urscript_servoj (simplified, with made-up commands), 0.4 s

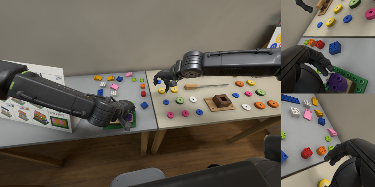R joints 116 60 -124 124 69 -44 43, 482 -179 125, 0 0 -100, 87 49 0, 53, tips 12 6 105, 20 72 106, 5 73 106, -8 34 55, -18 33 50. L joints 108 25 -124 134 40 -54 94, 382 -3 68, 1 0 -100, -80 60 -1, 35, tips 13 -14 104, 21 -62 105, 5 -62 105, -8 -34 48, -19 -34 44. Torso joints 606. Base. Head -10 50. Camera 129 -14 522, 63 -11 -77, -17 -98 0
right: servoj([2.0322, 1.0503, -2.1616, 2.1642, 1.2115, -0.7654, 0.7576])
right: rq_move(86)
right: set_thumb([0.012, 0.006, 0.105])
right: set_index([0.020, 0.072, 0.106])
right: set_middle([0.005, 0.073, 0.106])
right: set_ring([-0.008, 0.034, 0.055])
right: set_little([-0.018, 0.033, 0.050])
left: servoj([1.8915, 0.4297, -2.1582, 2.3397, 0.6968, -0.9504, 1.6451])
left: rq_move(144)
left: set_thumb([0.013, -0.014, 0.104])
left: set_index([0.021, -0.062, 0.105])
left: set_middle([0.005, -0.062, 0.105])
left: set_ring([-0.008, -0.034, 0.048])
left: set_little([-0.019, -0.034, 0.044])
set_torso([0.606])
set_base([0.000, 0.000, 0.0000])
set_head([-0.1747, 0.8727])

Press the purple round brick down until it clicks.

right: servoj([2.0298, 1.0497, -2.1623, 2.1630, 1.2089, -0.7636, 0.7585])
right: rq_move(85)
right: set_little([-0.018, 0.032, 0.050])
left: servoj([1.9092, 0.4723, -2.1704, 2.4303, 0.6706, -0.9885, 1.6752])
left: rq_move(122)
left: set_thumb([0.013, -0.012, 0.104])
left: set_index([0.020, -0.067, 0.105])
left: set_middle([0.005, -0.067, 0.105])
left: set_ring([-0.008, -0.033, 0.053])
left: set_little([-0.018, -0.033, 0.048])
set_torso([0.607])
